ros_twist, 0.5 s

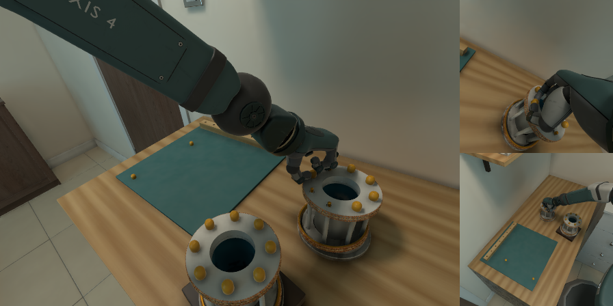R 704 -171 119, 12 -4 -99, 95 -27 13, 2, tips 18 33 106, 18 57 108, 6 44 68. Base. Camera 403 -362 425, 44 70 -57, 79 -61 -13

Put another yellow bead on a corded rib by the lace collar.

twist: {linear: {x: -0.001, y: 0.006, z: 0.032}, angular: {x: 0.00, y: 0.00, z: 0.01}}
gripper: {position: 0.017}
thumb: {thumb_x: -0.001, thumb_y: -0.017, thumb_z: 0.003}
index: {index_x: -0.004, index_y: 0.030, index_z: 0.001}
middle: {middle_x: 0.000, middle_y: 0.000, middle_z: 0.004}
cmd_vel: {linear: {x: 0.000, y: 0.000}, angular: {z: 0.000}}
